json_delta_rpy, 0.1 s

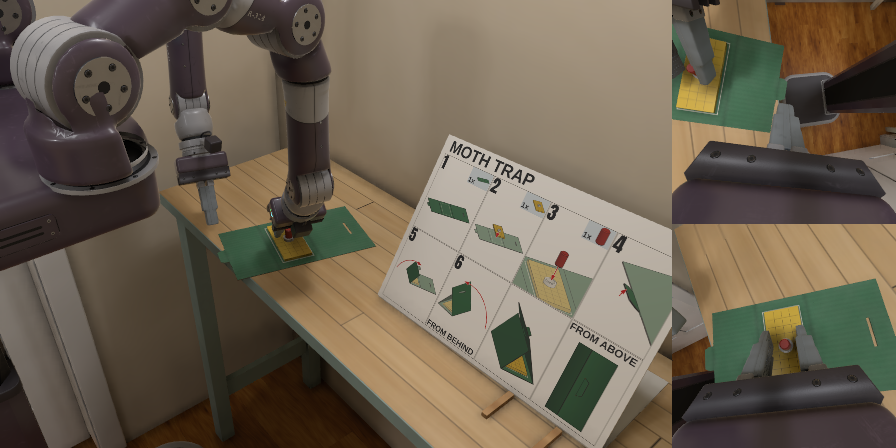R 426 -9 34, 18 62 -77, 95 -30 -2, 34. L 308 74 61, -17 -49 -85, -96 29 3, 0. Base. Camera -108 -844 695, 51 66 -55, 78 -62 -1

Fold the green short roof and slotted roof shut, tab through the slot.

{"right": {"position": {"x": 1.5, "y": -1.2, "z": 11.9}, "rotation": {"roll": -0.7, "pitch": 0.0, "yaw": 0.0}}}
